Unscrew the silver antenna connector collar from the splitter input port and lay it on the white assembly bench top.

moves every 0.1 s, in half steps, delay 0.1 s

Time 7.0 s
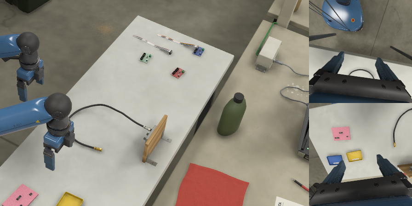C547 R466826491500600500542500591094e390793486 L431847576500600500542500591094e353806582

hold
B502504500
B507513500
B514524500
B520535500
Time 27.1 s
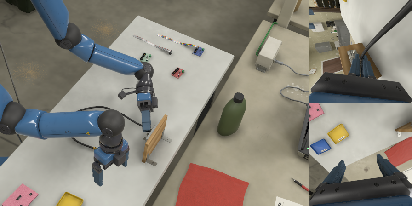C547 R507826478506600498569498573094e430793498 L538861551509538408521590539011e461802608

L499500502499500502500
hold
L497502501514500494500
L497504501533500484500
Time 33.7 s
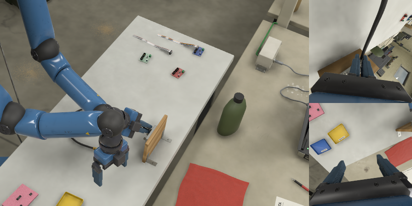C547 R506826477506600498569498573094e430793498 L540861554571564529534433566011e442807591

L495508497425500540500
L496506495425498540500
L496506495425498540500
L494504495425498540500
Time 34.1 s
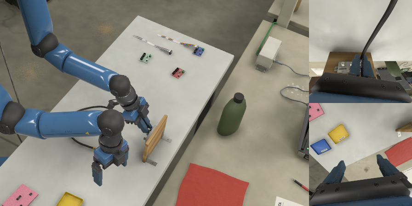C547 R506826478506600498569498573094e430793498 L539862553548586484546490588011e441809600

L494502495424498541500
L493500496421498542500
L493498496425498540500
L492498498430498538500
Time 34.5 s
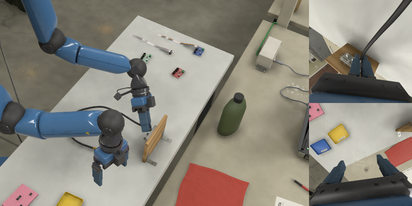C547 R506826478506600498569498573094e430793498 L538862552523572434538556574011e448807605

L491496500438500535500
L493496501452500527500
L493496501466500518500
L496498503484498510500
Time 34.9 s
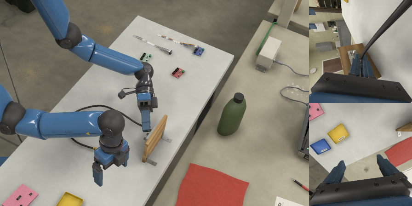C547 R507826477506600498569498573094e430793498 L538861551509537407520590538011e461802608

L499498502
hold
hold
L495500502
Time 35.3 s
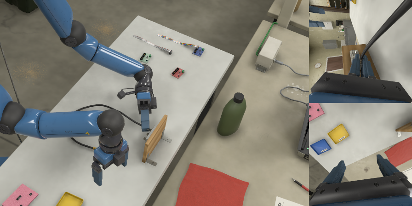C547 R506826478506600498569498573094e430793498 L537860551508530405516594531011e464801608

L488500505502502501500
L486502509511506497500
L485502510525510491500
L486504509540514489500
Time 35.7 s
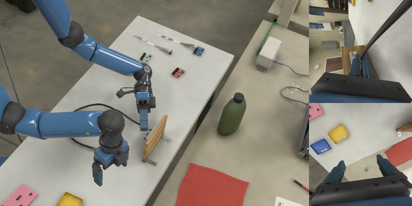C547 R507826478506600498569498573094e430793498 L535861552506534406517592535011e461802609

L487508507549518489500
L491510509551518488500
L491512509553516489500
L494514508554514492500
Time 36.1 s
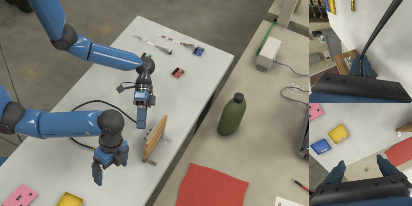C547 R506826478506600498569498573094e430793498 L532862554500564423531573561011e456805606

L494518508553514494500
L494518508555512495500
L494520508556510496500
L497522505557506494500
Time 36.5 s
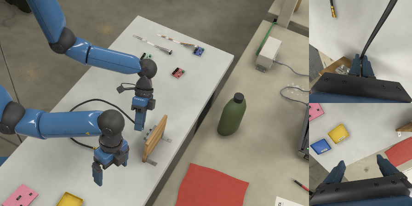C547 R506826478506600498569498573094e430793498 L531866556497589455541542581011e455804601

L497524505555504495500
L498518504542504497500
L499514502529502497500
L501512503514500498500
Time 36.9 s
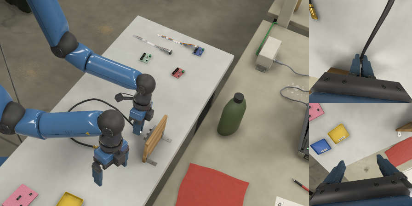C547 R506826477506600498569498573094e430793498 L530871557499600493545506589011e459802593

L499512502504500500500
L499510502
L498506499
hold
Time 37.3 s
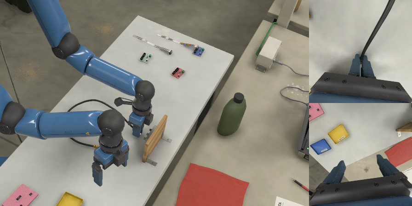C547 R506826478506600498569498573094e430793498 L530874557500600500545500589011e460801592

L500500500
hold
hold
L500500500500500500521
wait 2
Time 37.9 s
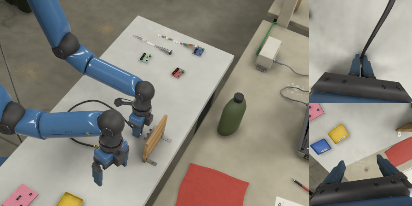C547 R506826478506600498569498573094e430793498 L530874557500600500545500589011e460801592

hold
hold
hold
L500496500
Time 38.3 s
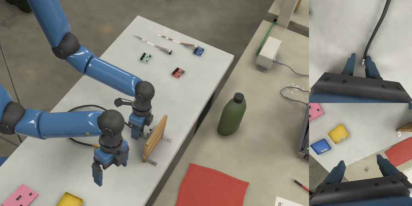C547 R506826478506600498569498573094e430793498 L530874557500600500545500589032e460801592

L499480502
L497462501500500500540
L494440503497500496540
L488420505496500491540
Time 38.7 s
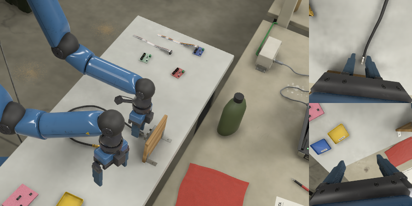C547 R507826478506600498569498573094e430793498 L530870557500600500545500589032e459802592

L481408510494500486540
L476406512492500485540
L478422511493500487528
L485444508495500493500
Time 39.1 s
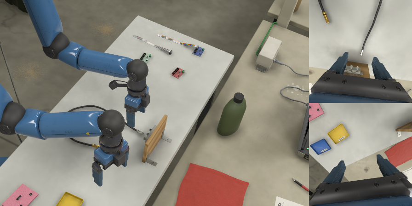C547 R506826478506600498569498573094e430793498 L527851559510599495545500589076e450806596

L493472505
L499492502500500500500
hold
hold
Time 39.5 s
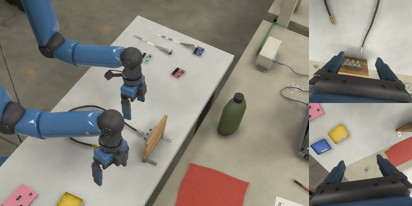C547 R506826478506600498569498573094e430793498 L525843560514599492545500589094e447807598

hold
hold
hold
hold
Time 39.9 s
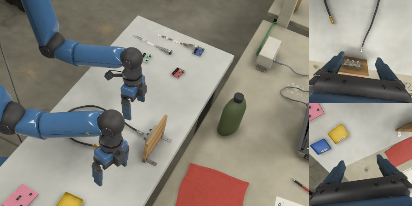C547 R506826478506600498569498573094e430793498 L525843560514599493545500589094e447807598

L501500498
hold
hold
hold
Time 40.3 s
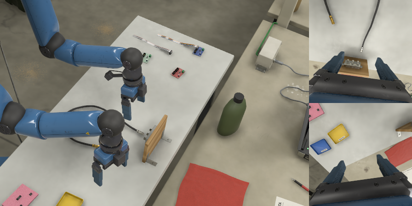C547 R507826478506600498569498573094e430793498 L525843560514599493545500589094e448807598

hold
hold
hold
hold
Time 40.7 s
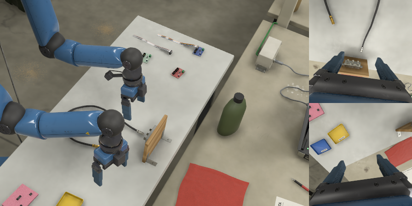C547 R506826478506600498569498573094e430793498 L525843560514599493545500589094e448807598

hold
hold
hold
hold
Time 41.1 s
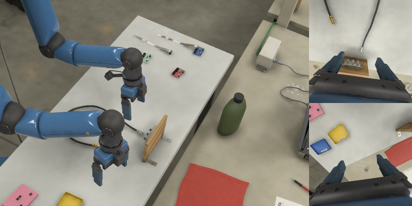C547 R506826478506600498569498573094e430793498 L525843560514599493545500589094e448807598

done
